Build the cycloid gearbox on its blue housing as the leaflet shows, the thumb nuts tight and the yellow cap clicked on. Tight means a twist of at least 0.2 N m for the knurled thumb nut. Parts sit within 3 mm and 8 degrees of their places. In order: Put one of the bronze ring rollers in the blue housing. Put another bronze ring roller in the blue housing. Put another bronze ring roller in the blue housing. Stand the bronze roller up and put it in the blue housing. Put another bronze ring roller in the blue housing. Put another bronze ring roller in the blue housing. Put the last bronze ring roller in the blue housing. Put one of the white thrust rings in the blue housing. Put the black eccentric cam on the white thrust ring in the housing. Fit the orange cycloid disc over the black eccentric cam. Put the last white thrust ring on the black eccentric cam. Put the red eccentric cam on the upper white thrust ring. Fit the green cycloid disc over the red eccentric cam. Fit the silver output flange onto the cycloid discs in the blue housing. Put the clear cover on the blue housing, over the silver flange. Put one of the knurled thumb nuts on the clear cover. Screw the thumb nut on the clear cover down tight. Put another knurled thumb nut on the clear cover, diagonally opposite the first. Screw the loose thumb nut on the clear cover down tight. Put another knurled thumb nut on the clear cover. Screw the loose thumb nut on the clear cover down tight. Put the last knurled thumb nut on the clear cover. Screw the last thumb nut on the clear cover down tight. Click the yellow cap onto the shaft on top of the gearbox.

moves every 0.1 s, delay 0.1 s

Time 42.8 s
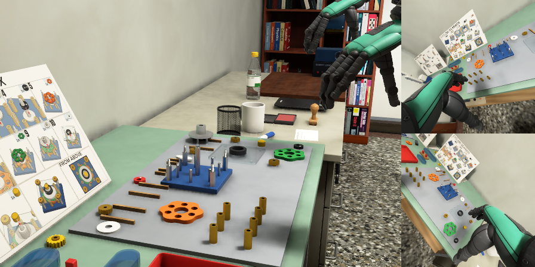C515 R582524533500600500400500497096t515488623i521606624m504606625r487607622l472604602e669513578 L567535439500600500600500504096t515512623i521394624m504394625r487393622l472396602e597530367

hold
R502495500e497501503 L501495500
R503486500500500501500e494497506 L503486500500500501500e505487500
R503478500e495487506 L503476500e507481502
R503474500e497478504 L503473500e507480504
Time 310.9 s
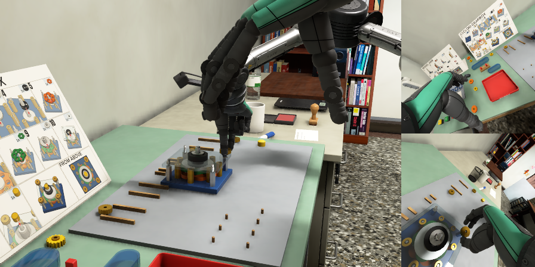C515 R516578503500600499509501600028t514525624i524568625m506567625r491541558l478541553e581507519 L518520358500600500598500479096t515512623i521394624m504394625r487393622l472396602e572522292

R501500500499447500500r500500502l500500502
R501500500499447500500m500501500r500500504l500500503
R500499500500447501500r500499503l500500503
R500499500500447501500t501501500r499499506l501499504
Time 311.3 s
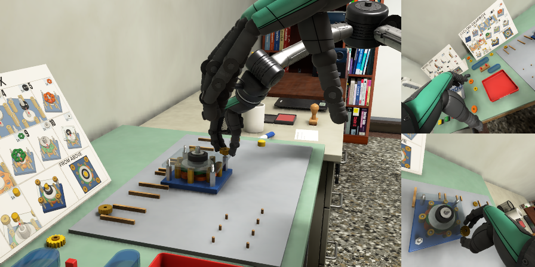C515 R516578502501600499436501577028t514525624i524568625m506568625r491541561l478541555e598509530 L518520358500600500598500479096t515512623i521394624m504394625r487393622l472396602e572522292

R501500501499448500500t501505500i500496500m500496500l501498504
R501500501499450500500
R500499501499461501500t500505500i500496500
R499499501499480501500t500502500i499499500m501500500
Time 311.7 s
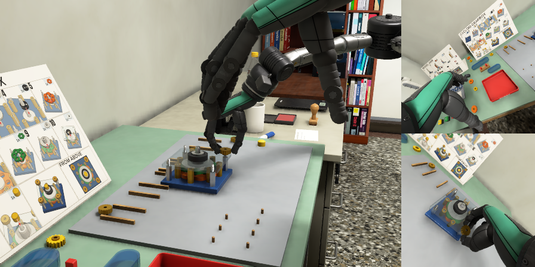C515 R516578502501600500400501508022t515529624i524566625m506565625r490540566l479539559e616517537 L518520359500600500598500479096t515512623i521394624m504394625r487393622l472396602e572522292

Rt501516495i498492498m500494498r500501499l500500499
Rt503530487i498485495m500487494r500500497l500500497
Rt503529488i498486495l501500497
R500500500499509500500t502523491i499489496m500490496r500500497l501501497
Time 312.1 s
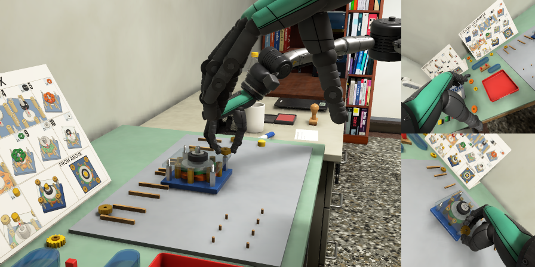C515 R516578502500600499400500503018t516531624i524564625m506564624r490540564l479539557e617518538 L518520358500600500598500479096t515512623i521394624m504394625r487393622l472396602e572522292

R500500500500529500500t502525490i498488496m499489496r500500497l501501497e488499498
R500500500500545500500t501519493i498491497m499492497
R499500500500552500500t502519493r500500497l500500498
R499499501500554500500t503521492i498489496m500491496r500501497l500500498
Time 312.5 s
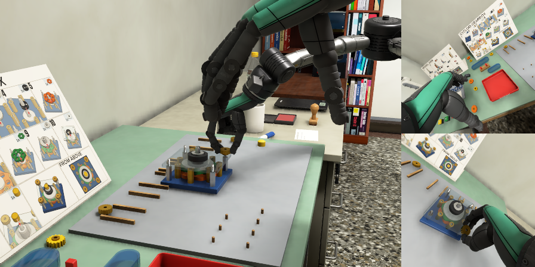C515 R516578502500600498416501555018t514531624i524564625m506564624r490540560l479540554e608516535 L518520358500600500598500479096t515512623i521394624m504394625r487393622l472396602e571523292

R499500501501555499500t504524491m500490496l500500498
R500500501501555499500t504526490i498488496m500489496r500501498l500501498e452485473
R500499501501555499500r500501498
R500499502501555499500e461492471
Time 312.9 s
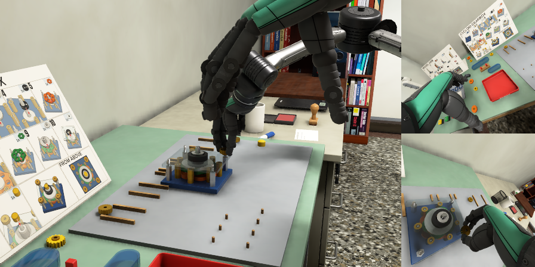C515 R516578502500600498471501596018t515531624i524564625m506563624r490541558l478540552e594512529 L518520358500600500598500479096t515512623i521394624m504394625r487393622l472396602e571522292

R500500502500555499500m500490496r500501499l500501499
R500500502500554499500t502516495i499493498m500494498e470500473
R501500502500554499500t500503499i500499500m500499500r500500501l500500501e474497473
R501499502500546499500t500499500i500501500m500501500l500499501
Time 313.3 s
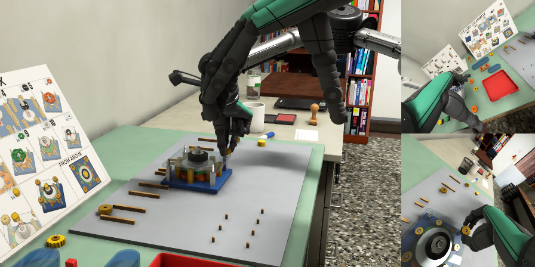C515 R515578502500600499548501588018t514530624i524564625m506563625r490542556l478542551e578511517 L518520358500600500598500479096t515512623i521394624m504394625r487393622l472396602e572522292

R501499501500525499500t501499500i500502500m500502500
R501499501500499500500t501500500i500503500m500503500
R501500501500472500500t502499500i500503500m500503500
R501500500500454500500m500502500
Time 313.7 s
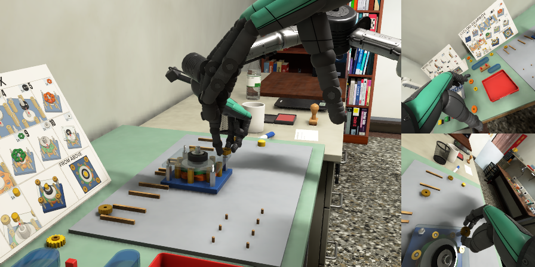C515 R515578503500600499566501575024t514527624i524566625m506566625r490541558l478541552e574510513 L518520359500600500598500479096t515512623i521394624m504394625r487393622l472396602e572522292

R501499500500448500500t501500499i500499500e525488519
R501499500500447500500i500499500
R501500500500446500500
R501500500500446500500
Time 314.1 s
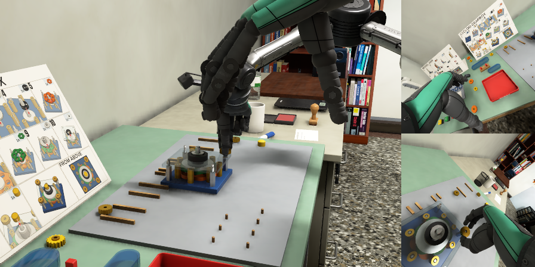C515 R516578503500600499496501600026t516526624i524566625m506567625r490541558l478541552e584506520 L518520358500600500598500479096t515512623i521394624m504394625r487393622l472396602e572522292

R501500501500447500500t499501500
R501499500500447500500
R501499500499447500500t499499500r500499501l501500501
R500500501499447501500t500502501i500498501m501497501r500499508l501498508
